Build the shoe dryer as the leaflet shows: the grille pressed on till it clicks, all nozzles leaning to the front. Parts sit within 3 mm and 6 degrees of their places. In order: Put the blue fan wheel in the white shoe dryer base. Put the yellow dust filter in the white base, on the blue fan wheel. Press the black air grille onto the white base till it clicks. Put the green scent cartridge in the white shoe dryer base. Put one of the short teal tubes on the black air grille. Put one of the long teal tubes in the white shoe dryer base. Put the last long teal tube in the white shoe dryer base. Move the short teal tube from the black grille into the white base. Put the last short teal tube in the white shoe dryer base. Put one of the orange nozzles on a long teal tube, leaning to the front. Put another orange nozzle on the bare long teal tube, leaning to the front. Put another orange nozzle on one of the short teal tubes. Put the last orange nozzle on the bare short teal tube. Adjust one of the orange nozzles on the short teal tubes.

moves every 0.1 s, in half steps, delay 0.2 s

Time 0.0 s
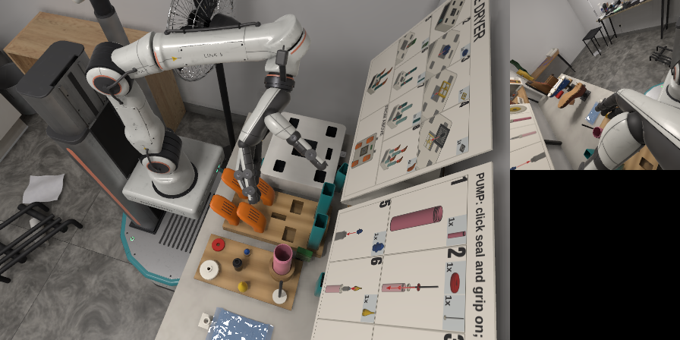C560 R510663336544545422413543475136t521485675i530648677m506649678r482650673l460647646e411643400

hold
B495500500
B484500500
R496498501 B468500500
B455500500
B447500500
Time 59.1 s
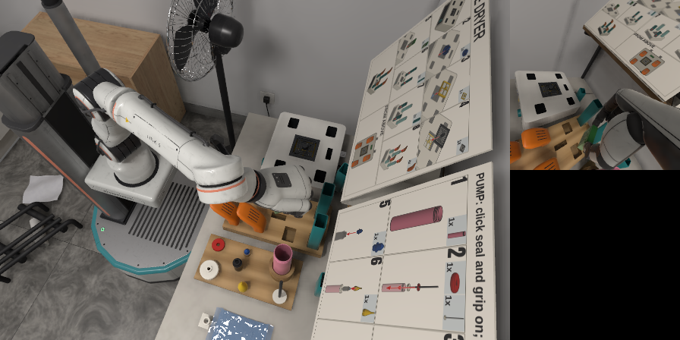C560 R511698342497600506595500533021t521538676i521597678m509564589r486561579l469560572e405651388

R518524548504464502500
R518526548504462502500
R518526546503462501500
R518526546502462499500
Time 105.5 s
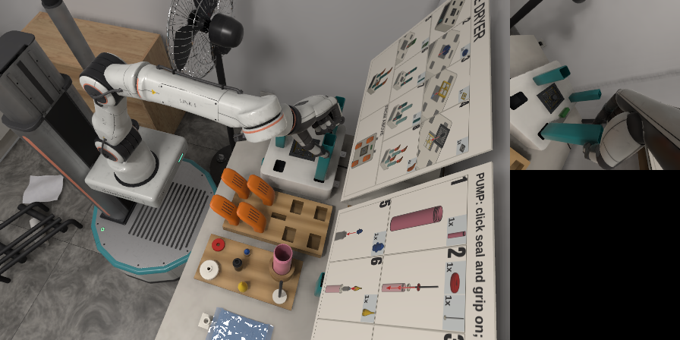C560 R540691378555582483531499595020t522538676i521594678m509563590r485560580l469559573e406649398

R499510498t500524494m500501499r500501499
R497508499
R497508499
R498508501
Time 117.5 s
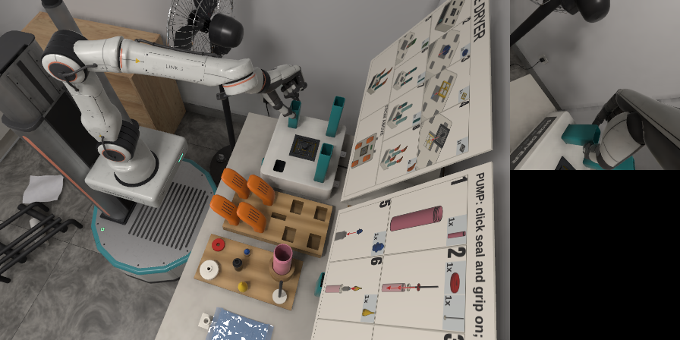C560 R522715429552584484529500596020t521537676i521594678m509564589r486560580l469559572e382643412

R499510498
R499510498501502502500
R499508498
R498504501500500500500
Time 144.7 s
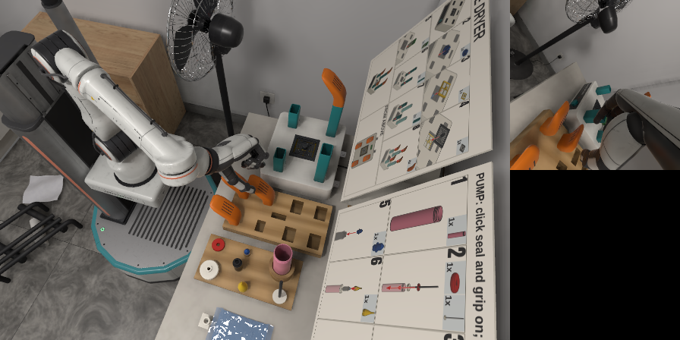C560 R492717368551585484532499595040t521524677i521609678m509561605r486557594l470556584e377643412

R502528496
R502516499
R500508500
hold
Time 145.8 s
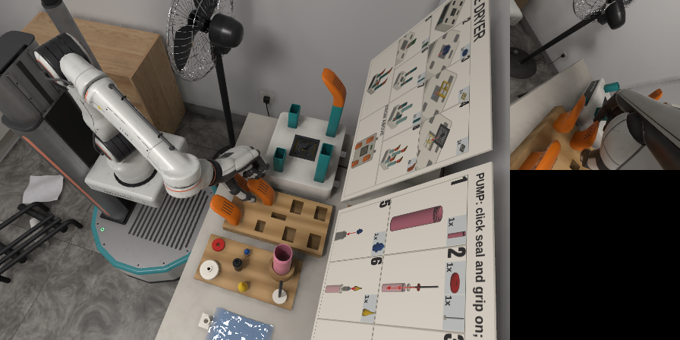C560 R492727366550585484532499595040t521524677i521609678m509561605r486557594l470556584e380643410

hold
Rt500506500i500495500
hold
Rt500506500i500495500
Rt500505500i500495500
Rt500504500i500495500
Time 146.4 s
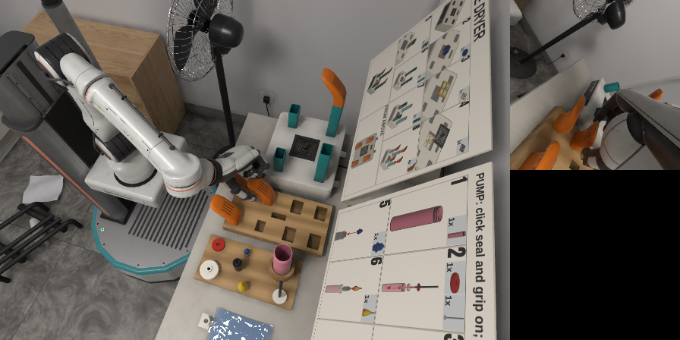C560 R492727367550585484532499595034t521528677i521606678m509561605r486557594l470556584e380643410

Rt500504500i500495500
Rt500502499i500497499
Rt501507498i501492498m500500498r500500497l500500498
Rt501513497i501487497m500500495r500500496l500500496
Rt501515497i501486497r500500496l501500496
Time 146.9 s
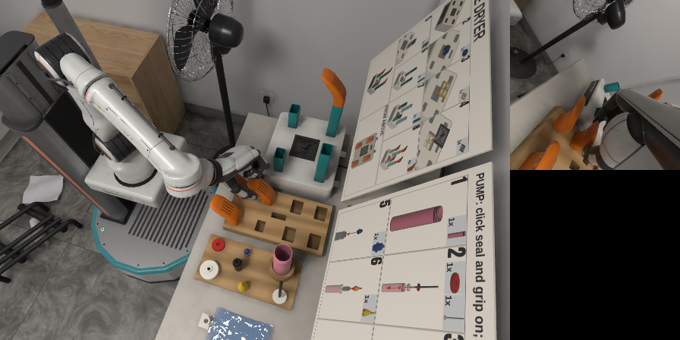C560 R492727367550585484532499595028t521532677i521601678m509561605r486557594l470556584e380643410

R500490500i502486498m500500495r500500496l501501496
R500474500m500500496r500500496l501501496
R501452502m500500496r500500496
R505426504m500500496r500501496l500501497
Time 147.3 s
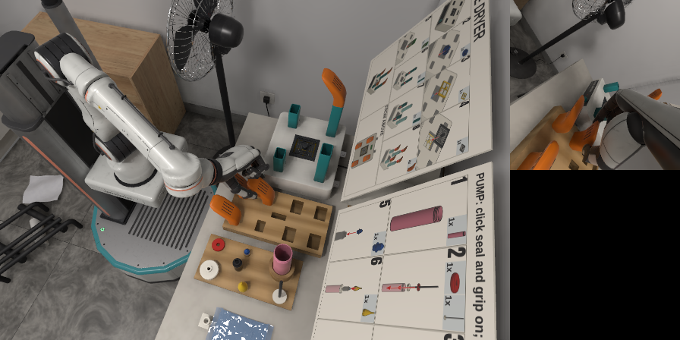C560 R492725367550585484532499595026t521533676i522600678m509561598r486557588l470556579e380643410

R514408507m500500496r500501496l500501497
R525400512m500500496r499501496l500501497
R535398517m500501496r499501497l500501497
R541400518
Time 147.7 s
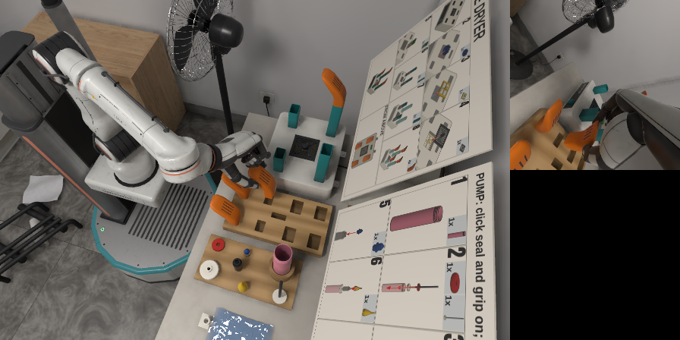C560 R495709368550585484532499595026t521533676i522600678m509562593r486558583l470558575e378643411

R547400520500498500500m500502498r500502498l500501499
R549406520
R556410520
R563418523r499502499
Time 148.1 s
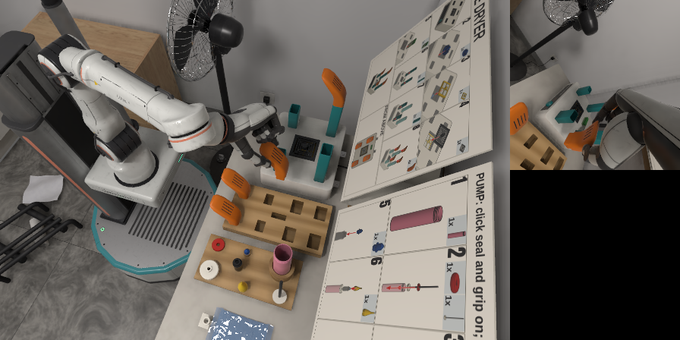C560 R504687372549585484531500595027t521533676i522600678m509563589r486559580l469559573e382643408

R570428523
R576444521
R574466518
R566486516
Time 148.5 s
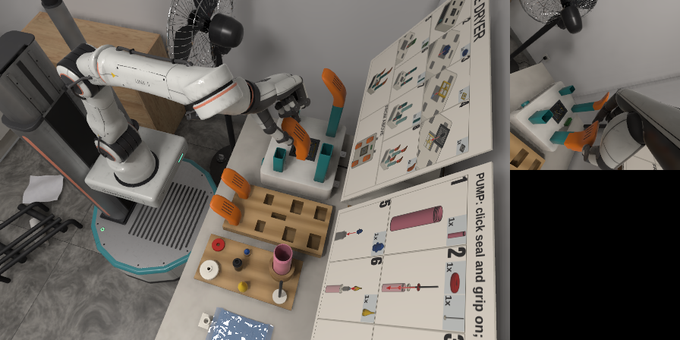C560 R518670377549586484531500595027t521533676i522600678m509564589r485561580l469559572e394645402

R550500510
R530510506
R514512503
R503510501
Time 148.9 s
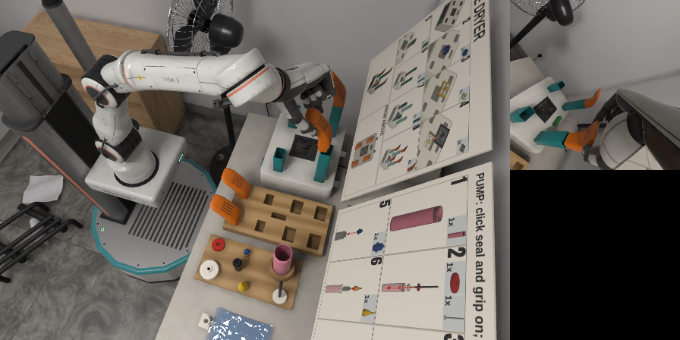C560 R531667380549586484531500595027t521533676i522600678m509564589r485561580l469559572e408650397

R499506498
hold
hold
hold
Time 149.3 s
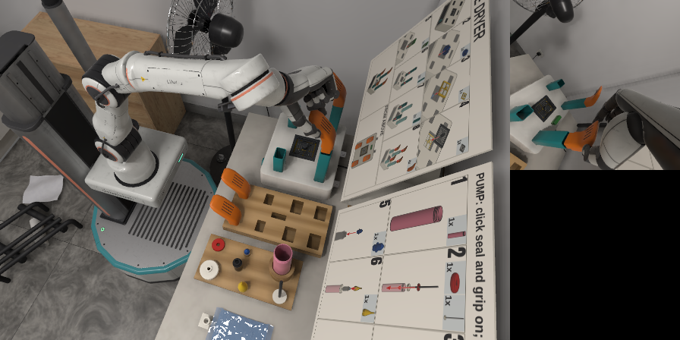C560 R533670380550585484531500595027t521533676i522600678m509564589r485561580l469559572e408650397

hold
hold
hold
R496498501
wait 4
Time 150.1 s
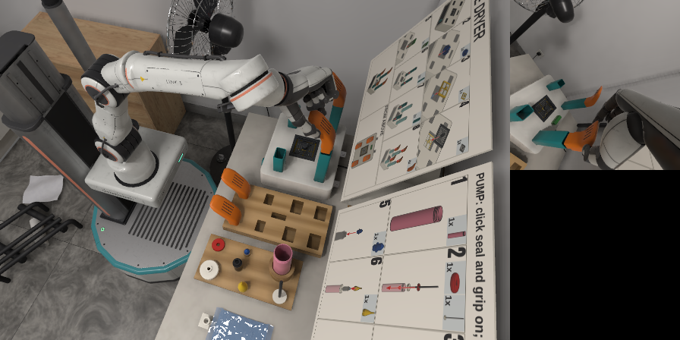C560 R533670380550585484531499595027t521533676i522600678m509564589r485561580l469559572e407650398

R498502504501502497500
R496506505499504496500t502514498
R497508502
R497508499
R497510499502500499500
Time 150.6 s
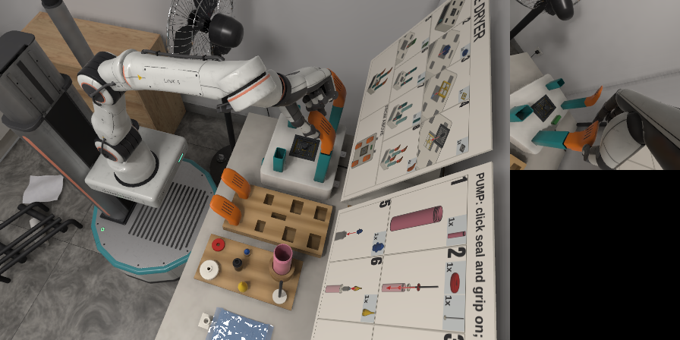C560 R533671381551584483533499594027t522533676i522600678m509564589r485561580l469559572e405649399

R497508499
R497508499
R499508498
R499510498
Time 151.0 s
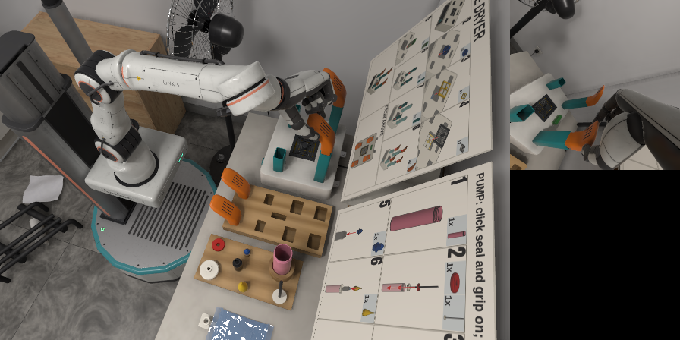C560 R533674381551584484533498594027t522533677i522600678m509564589r485561580l469559572e404648399

R499510498
R497508499502500499500
R497508499
R497508499
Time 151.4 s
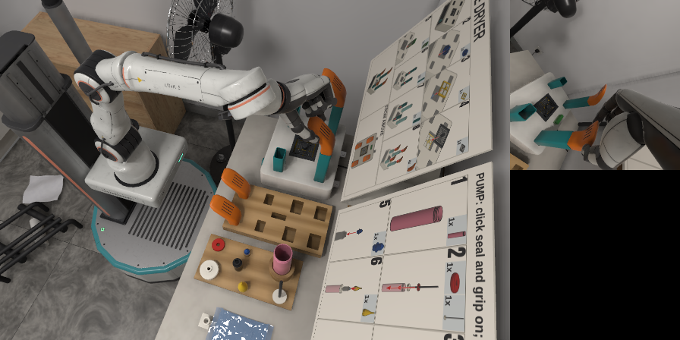C560 R533676380551584484533498594027t522533677i522600678m509564589r485561580l469559572e404648399

hold
hold
hold
Rt501508498i501492498
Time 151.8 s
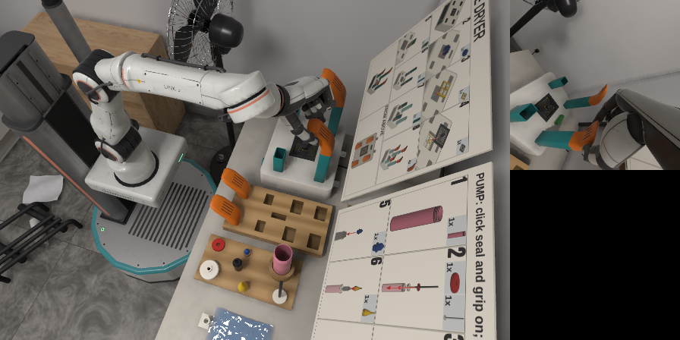C560 R533678380552584484533498594027t522533677i522600678m509564589r485561580l469559572e403648400

R500496500t500501500i500499500
Rt500499500i500501500
R498492501t500499500i500501500
R497480499t500498500i500502500
R496466498t500498500i500502500
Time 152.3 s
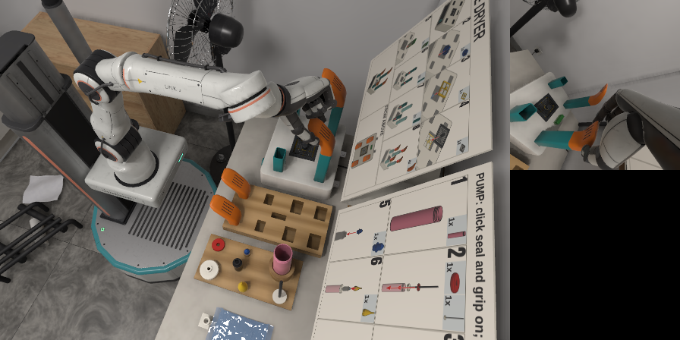C560 R533677380552584484533498594030t522532677i522602678m509564589r485561580l469559572e403648399

R492444496t500493500i500507500m500499505r500498503l501498503
R486432493i500506500m500499508r501496505l501496504
R462448482m500500508r500497509l501498507
R438480471m500500509r500500506l500499504
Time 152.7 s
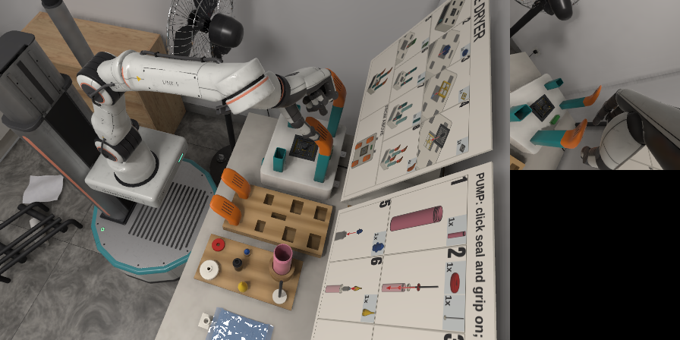C560 R533670380552584484533497594034t522529677i522605678m509563590r485560580l469559573e405649398

R419510465501498502500t500499500m500499507r500500504l501500503
R411536463499498503500m500499506r500500503l501500502
R413554462r500500503l501500502
R412560465501500504500t499500500r500500503l500500502
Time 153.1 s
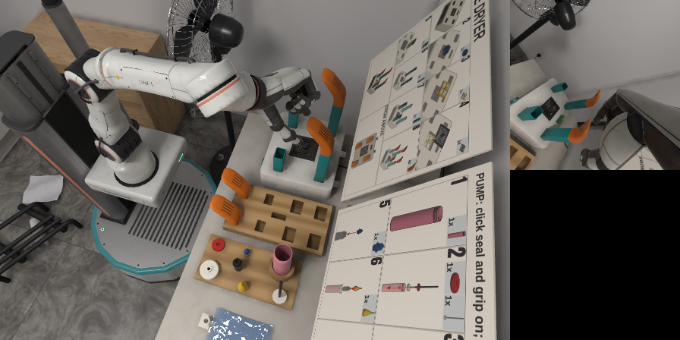C560 R519666373552584485532497595040t522524677i522609678m509562603r486558589l470556580e399647399

R416564467r500500503l500500503
R419568467499498506500
R420572469l501500502
R420574469r500499501
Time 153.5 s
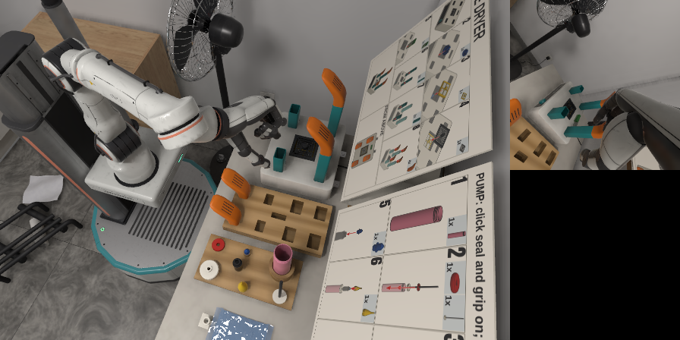C560 R503677367552584485532497595040t521524677i522609678m509562605r486558592l469556583e385644406

R422576470500500507500
R424578469
R428578471
R429580472
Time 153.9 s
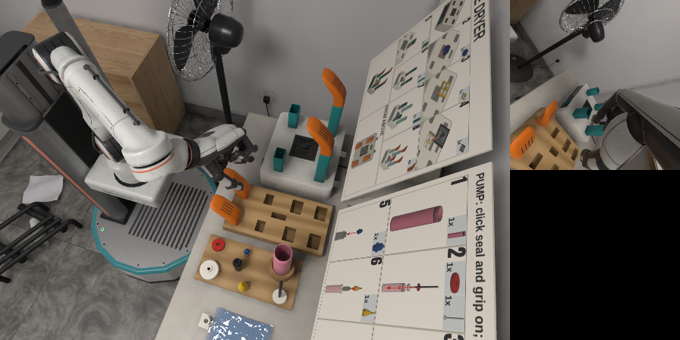C560 R484695359550585485531498595040t521524677i522609678m509562605r486557594l470556584e378643411

R441576476499498506500
R451572480
R466566484
R481556489
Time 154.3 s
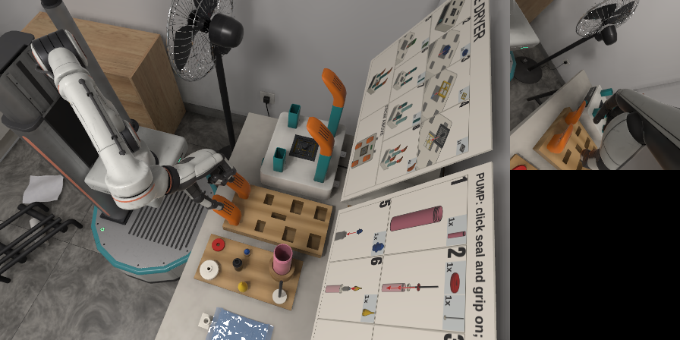C560 R470712353549586486530498595040t521524677i522609678m509562605r486557594l470556584e376643414

R493546493
R498534497
R500522500
R500512500
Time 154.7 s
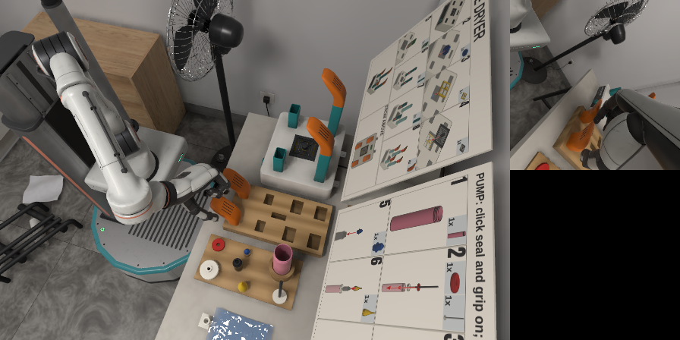C560 R466724351548586486530499595040t521524677i522609678m509562605r486557594l470556584e377643412

hold
R500500500
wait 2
R500498500
hold
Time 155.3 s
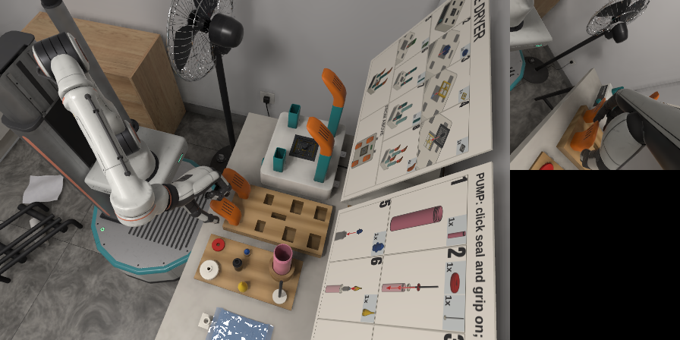C560 R466726351548587486530499595040t521524677i522609678m509562605r486557594l470556584e378643411

hold
R503500501
hold
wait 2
Rt500506500i499495500
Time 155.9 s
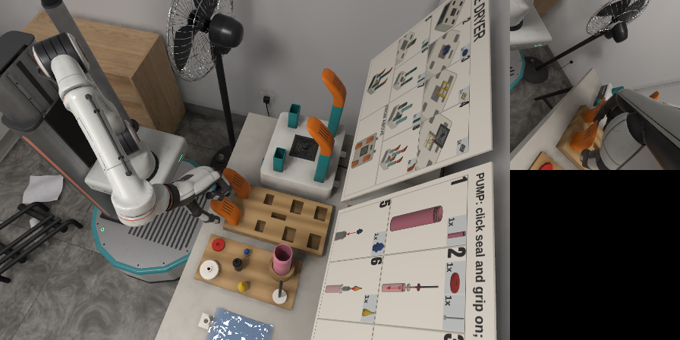C560 R467726351548587486530499595040t521524677i522609678m509562605r486557594l470556584e378643411

hold
Rt500506500i500495500
Rt500505500i500494500
Rt500504500i500494500
Rt500504500i500494500
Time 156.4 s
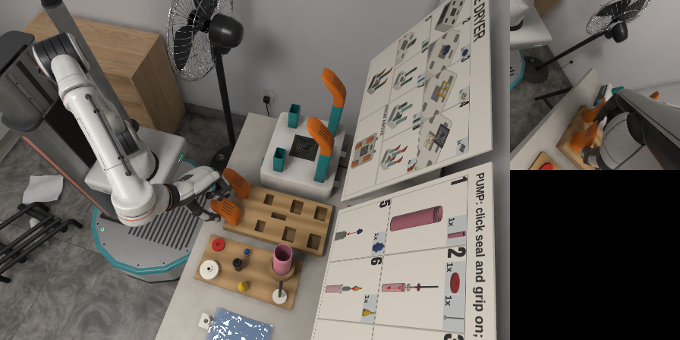C560 R467726351548587486530499595031t521530677i521604678m509562605r486557594l470556584e378643411

Ri500496499r500500499
Rt501508498i501491498m500500497r500501496l500500497
Rt502514497i502486497m500499495r500500496l501500496
Rt502515497i502486497r500500496
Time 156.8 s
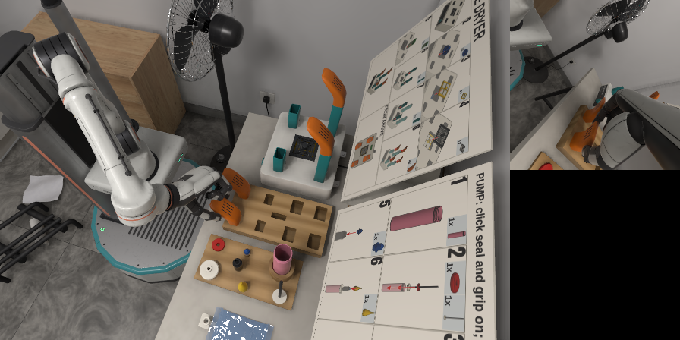C560 R467726351548587486530499595028t521532677i521601679m509562605r486557594l470556584e378643411

R498490501t501516497i502485497m500500495r500500496l501501496
R498476501m500500495r500500496
R501452502m500500496r500501496l500501497
R503430505t501515497m500500496r500501496l500501497
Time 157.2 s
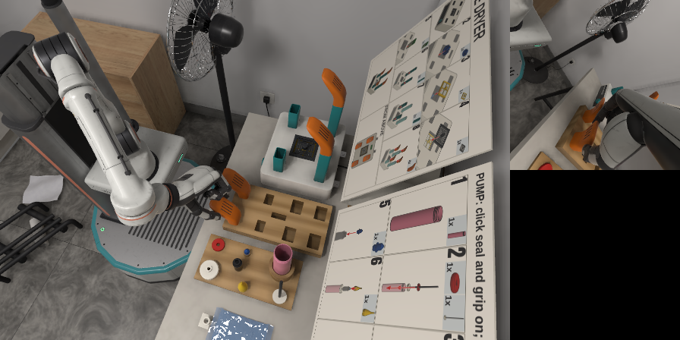C560 R467725351548587486530499595026t522533677i522600678m509561598r486557588l470556579e378643411

R508416516m500500496r500501496l500501497
R516412532m500500496r499501496l500501497
R527412544m500501497r499501497l500501497
R532416553
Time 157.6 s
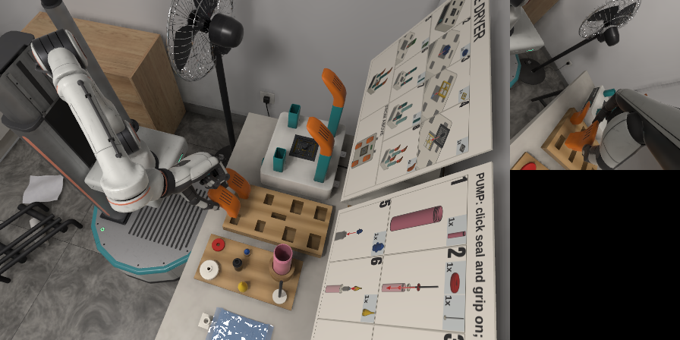C560 R468710353548587485530499595026t522533677i522600678m509561593r486558583l470558575e376643414

R535422561m500502498r500502498l500501499
R539432566
R543438572
R546446577
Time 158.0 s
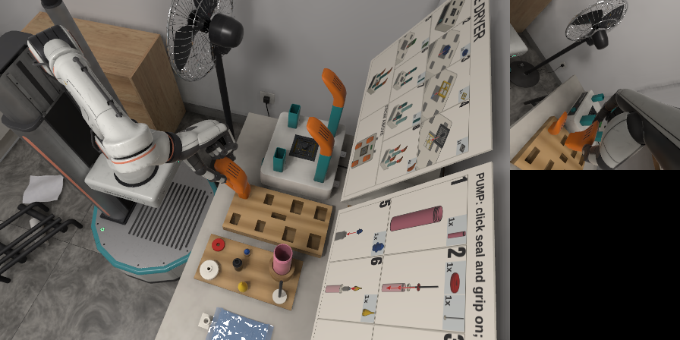C560 R475692365547587485531500595027t522533677i522600678m509563590r486559580l469559573e372643418

R548454581
R551464584
R552474586502500496500
R553480587
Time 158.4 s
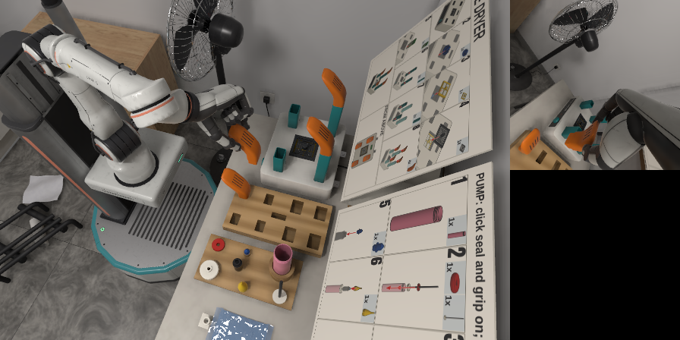C560 R485681382547587484531501595027t522533677i522600678m509564589r486560580l469559573e369644419

R553488587
R554494589
R554502589
R554506589
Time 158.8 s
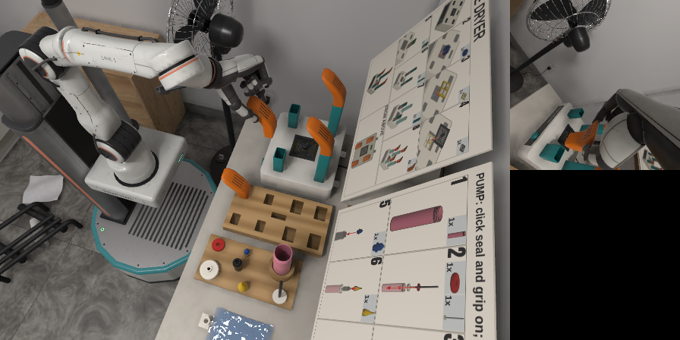C560 R495678399547587484531501595027t522533677i522600678m509564589r486560580l469559573e368644416

R551512584
R547518579
R542526571
R534530555
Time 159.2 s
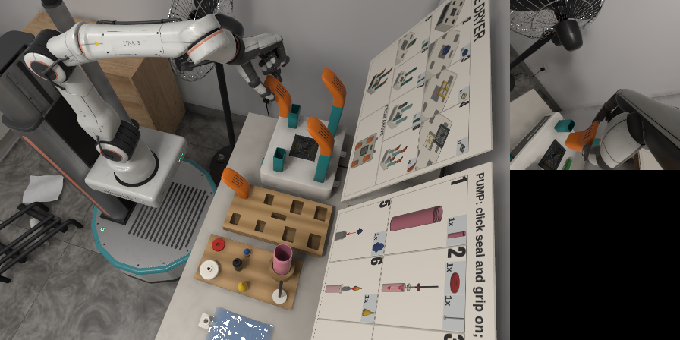C560 R507679420547587484531501595027t522533677i522600678m509564589r486560580l469559573e372643413

R524530537
R513530520501500497500
R506526508
R501516502
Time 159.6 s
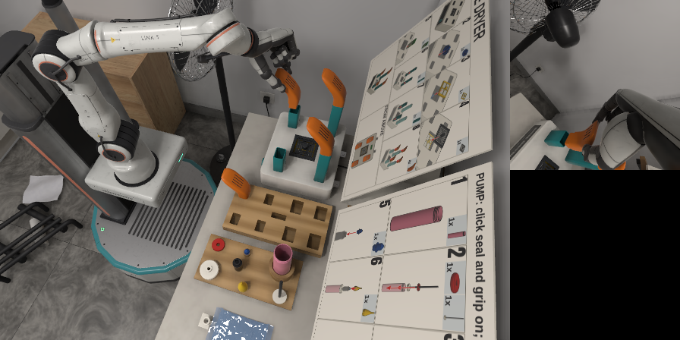C560 R514685431547586484531501595027t522533677i522600678m509564589r486560580l469559573e376643412

hold
hold
R498500497
hold
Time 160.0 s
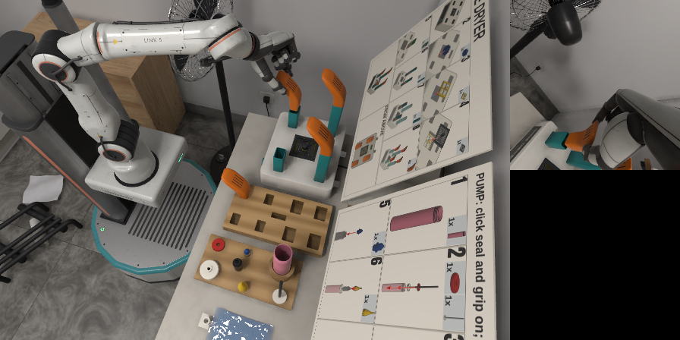C560 R515689432548586484531501595027t522533677i522600678m509564589r486560580l469559573e376643412

hold
hold
R497498499
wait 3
R498500497502500499500
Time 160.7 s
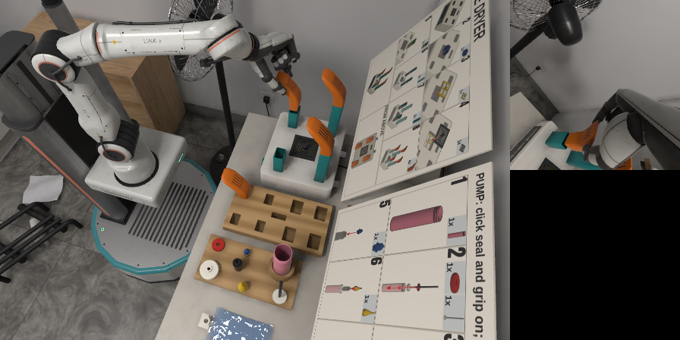C560 R515689432548586484531500595027t522533677i522600678m509564589r486560580l469559573e376643412

R497504495
R498508497501500497500
R499510498
R497510499
R497510499
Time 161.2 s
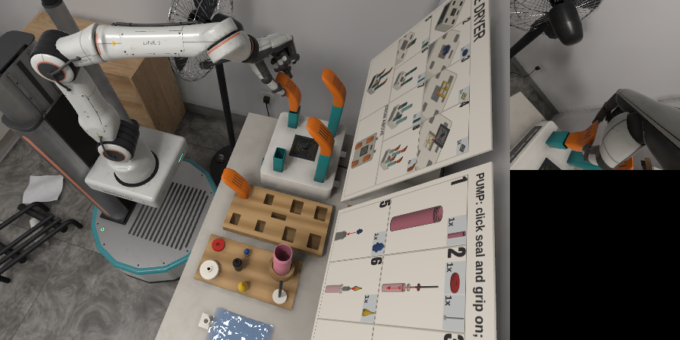C560 R514690431549586485531499595027t522533677i522600678m509564589r486560580l469559573e375643412

R499510498
R502508499
R500510500
R499510498
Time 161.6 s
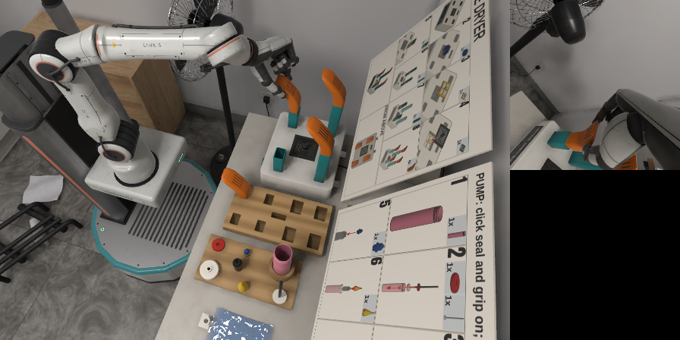C560 R514692432549586484531499595027t522533677i522600678m509564589r486560580l469559573e374643412

R499510498
R499510498
R500510500
R500508500
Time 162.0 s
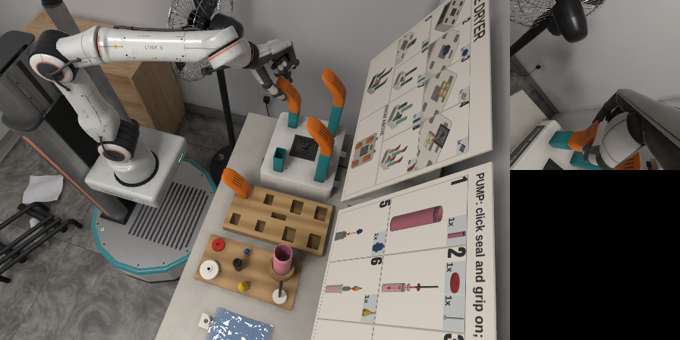C560 R515695431549586484531499595027t522533677i522600678m509564589r486560580l469559573e374643412

hold
hold
R499500498t501511498i501488498r500501499
R499498498t500504499i500496499
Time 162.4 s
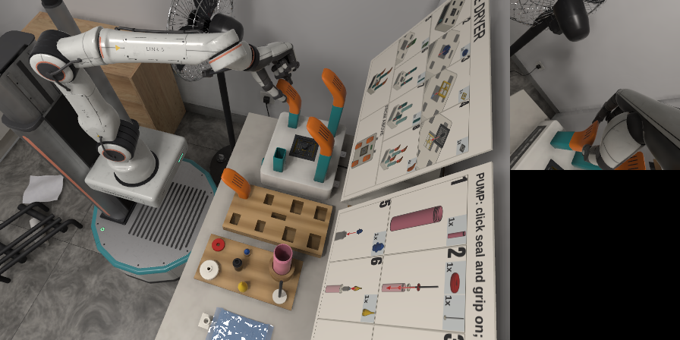C560 R515697432550585484531499595027t521533676i522600678m509564589r486560580l469559573e375643412

Rt500499500i500501500r500499500
R499494498t500499500i500501500r500499500
R499482498t500498500i500502500
R501468497t500498500i500502500
R497448492t500494500i500505500m500499502r500500502l500499502
R489438483t500493500i500506500m500499508r500499502l500500504
